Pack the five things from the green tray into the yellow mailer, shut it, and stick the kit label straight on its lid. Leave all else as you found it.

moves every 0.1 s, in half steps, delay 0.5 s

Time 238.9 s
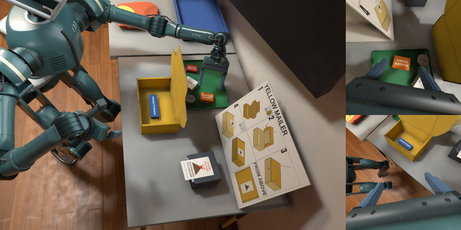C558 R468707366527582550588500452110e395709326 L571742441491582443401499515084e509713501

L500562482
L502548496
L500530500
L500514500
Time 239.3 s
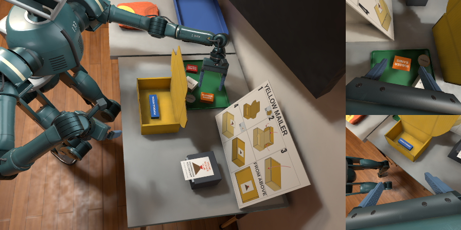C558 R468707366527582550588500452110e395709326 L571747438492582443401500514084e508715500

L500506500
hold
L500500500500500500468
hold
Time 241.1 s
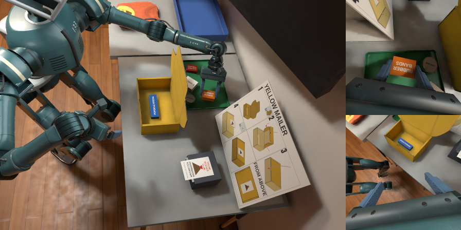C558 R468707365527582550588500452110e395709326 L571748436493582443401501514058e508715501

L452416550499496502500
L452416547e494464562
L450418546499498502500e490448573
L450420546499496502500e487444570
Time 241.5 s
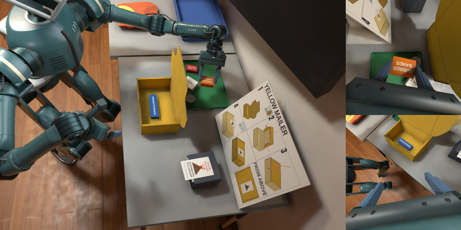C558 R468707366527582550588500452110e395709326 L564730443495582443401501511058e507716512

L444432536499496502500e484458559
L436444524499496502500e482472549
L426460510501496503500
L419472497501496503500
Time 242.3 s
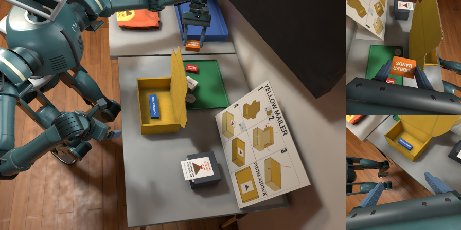C558 R468707366527582550588500452110e395709326 L540698461499582442400501504058e502702536

L443528444499496502500
L459534435499496502500
L480542425499496502500
L497550418500496500500
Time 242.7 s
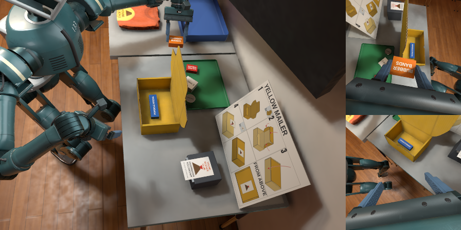C558 R468707366527582550588500452110e395709326 L521696457501582443400501500058e500703540

L507556411500494500500
L510558409
L514558411498496499500
L514558411498494499500
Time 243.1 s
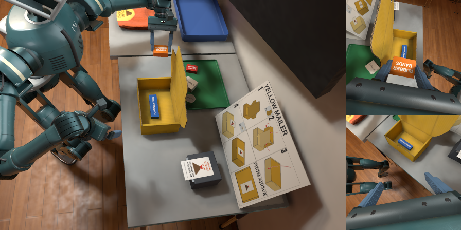C558 R468707366527582550588500452110e395709326 L510702445502582443400500497058e503706533

L514558411500494500500
L514558411500494500500
L514558411498494499500
L513554417498494499500
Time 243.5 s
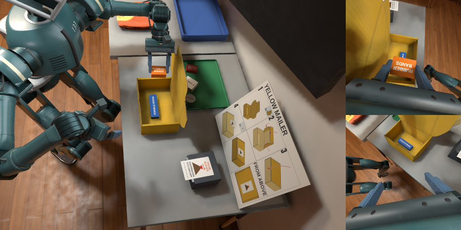C558 R468707366527582550588500452110e395709326 L511715426503582443400500494058e507711519

L509534446
hold
hold
hold
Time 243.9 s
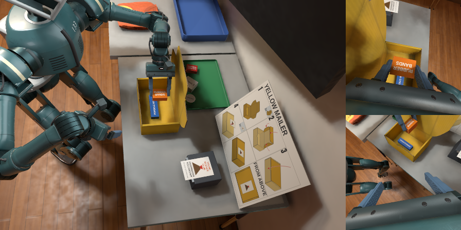C558 R468707365527582550588500452110e395709326 L513727407505582443401499489058e508716503

hold
hold
L502534501500502500500
L502568501
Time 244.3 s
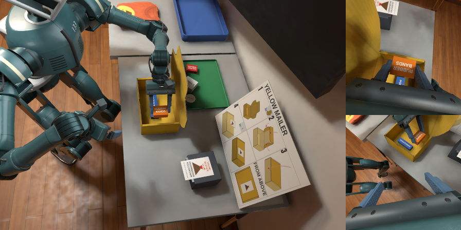C558 R468707366527582550588500452110e395709326 L514733397507582443401500487058e507718498

L502582501503502499500
L502576501
L502566501
L501554503
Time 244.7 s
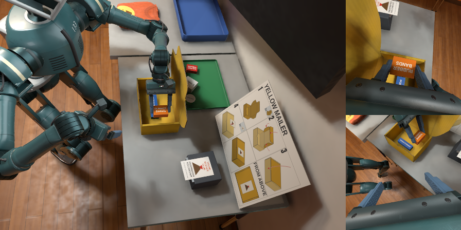C558 R468707366527582550588500452110e395709326 L514735397507582443401500488058e507719499

L500536500
L500524500
L500514500
L500510500500500500510
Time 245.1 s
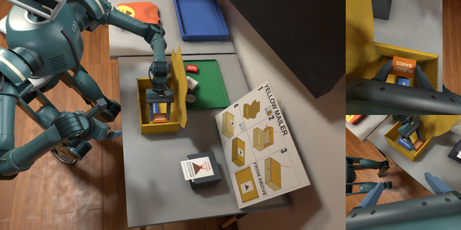C558 R468707365527582550588500452110e395709326 L515752397506582444401500489058e504726501

L500504500500500500509
hold
hold
hold
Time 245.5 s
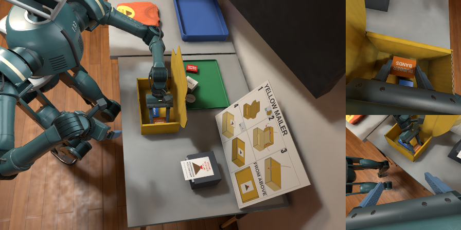C558 R468707366527582550588500452110e395709326 L515758397506582444401500489058e503729502

hold
L500458500
L500416500
L498398504
L497404510500498500500
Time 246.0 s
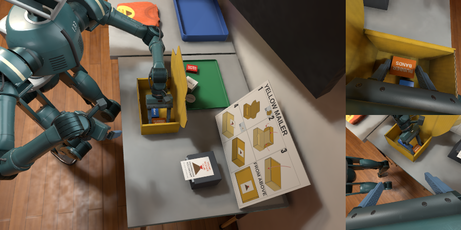C558 R468707366527582550588500452110e395709326 L515758397506582444401500489067e503729502

L497422537499490502500
L494440564499482502500
L494454587500476500500
L493462595500474500500
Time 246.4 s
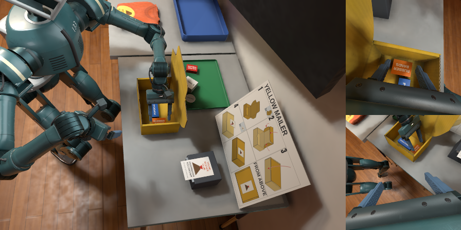C558 R468707366527582550588500452110e395709326 L515744398507582443401500489067e506723501

L493466599500472500500
L492466601500472500497
L491466603502472501500
L493466604502472501500
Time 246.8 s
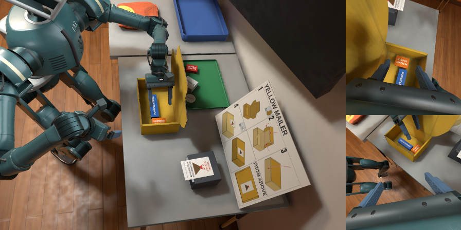C558 R468707366527582550588500452110e395709326 L514730410513582444403500477067e507717509

L493464604500472500500
L493466602499472502500
L498468597501472503500
L507468593502472501500
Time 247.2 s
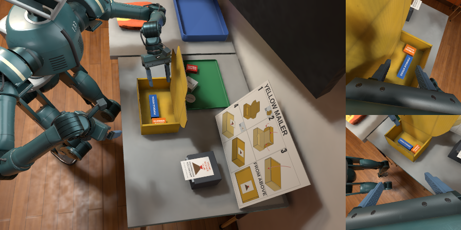C558 R468707366527582550588500452110e395709326 L512722432525582448410500457064e504713527

L523470588502472501500
L540476581500472500500
L560480568500472500500
L573484559500472500500
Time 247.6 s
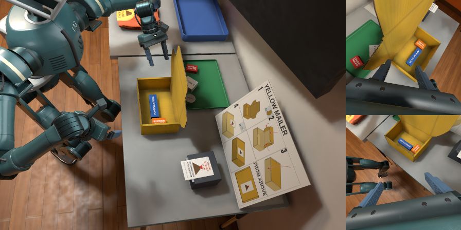C558 R468707366527582550588500452110e395709326 L511715454535582454420500439064e496706545

L584492551502472501500
L588502544500472500500
L580518536500472500500
L569532528501472498500
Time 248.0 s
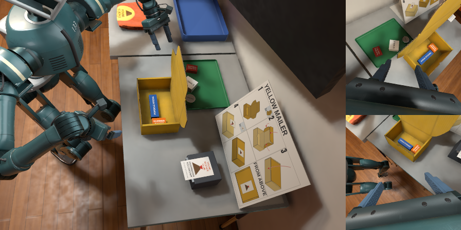C558 R468707366527582550588500452110e395709326 L519709471544582462435500424064e486700557

L556552517501472498500
L546570507500472500500
L534588499500472500500
L525598495501472498500
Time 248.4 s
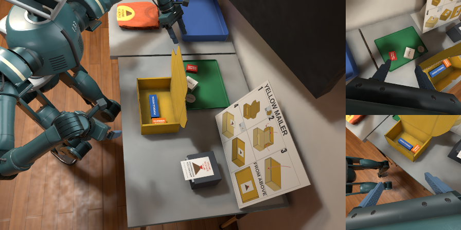C558 R468707366527582550588500452110e395709326 L537710481550582472452499412064e486700558

L520604492501472498500
L517598493500474500500
L512560495500484500500
L503520499
